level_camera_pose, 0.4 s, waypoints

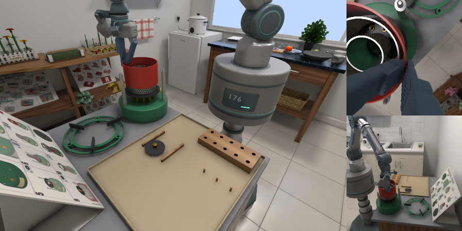R -195 232 726, 0 100 0, -95 0 33, 2. Base. Camera 454, 1 56 83, 100 -2 0
R451558432500600500405500533002 B500500500

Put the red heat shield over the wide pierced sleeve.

R451560431500600500406500534000 B500501500
